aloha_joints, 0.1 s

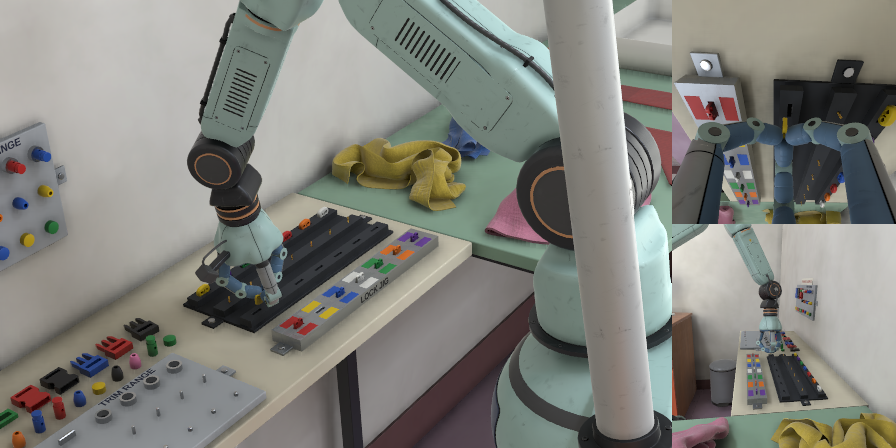R joints 13 40 105 -21 30 50, 447 -163 36, -5 -21 -98, 72 -69 11, 2, tips 0 -10 133, 8 5 133, -7 4 132. Torso joints 277. Base. Camera -176 1067 855, 34 -82 -46, -94 -34 -7
[0.224, 0.690, 1.829, -0.375, 0.521, 0.881, 0.02, 0.000, -0.010, 0.133, 0.008, 0.005, 0.133, -0.007, 0.004, 0.132, 0.277, 0.000, 0.000, 0.000]

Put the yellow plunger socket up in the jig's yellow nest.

[0.250, 0.645, 1.927, -0.408, 0.468, 0.894, 0.00, 0.000, -0.008, 0.132, 0.006, 0.003, 0.132, -0.006, 0.003, 0.132, 0.277, 0.000, 0.000, 0.000]
